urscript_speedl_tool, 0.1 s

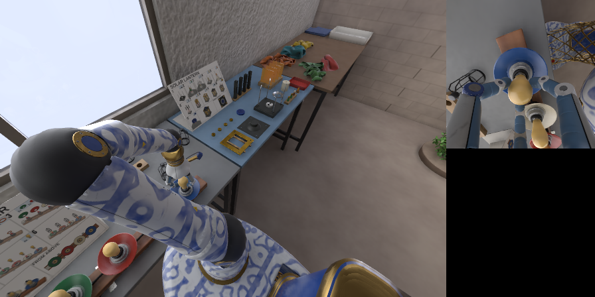R -166 649 378, 0 100 1, 4 1 -100, 36, tips 0 -27 146, 22 12 146, -24 12 145. Base. Camera 1602, 0 76 65, 100 0 0

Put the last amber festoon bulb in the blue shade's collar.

speedl(in_tool([-0.001, 0.001, -0.010, 0.00, 0.00, 0.00]), a=5)
rq_move(216)
set_thumb([0.000, -0.060, 0.020])
set_index([0.060, 0.039, 0.020])
set_middle([-0.060, 0.030, 0.020])
set_base([0.000, 0.000, 0.00])
